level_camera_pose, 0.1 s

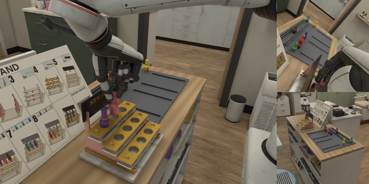R -61 312 550, 0 100 0, 52 0 85, 6, tips 21 52 177, 34 78 178, 9 80 178, -15 61 79, -31 59 72. Base. Camera 509, 2 49 87, 100 -4 0
R485578387500600500552500585006t500500500i500500500m500500500r500500500l500500500 B500500500

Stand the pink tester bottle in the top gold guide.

R485579387500600500552500585000t499511497i499496498m500493497r500500499l501500500
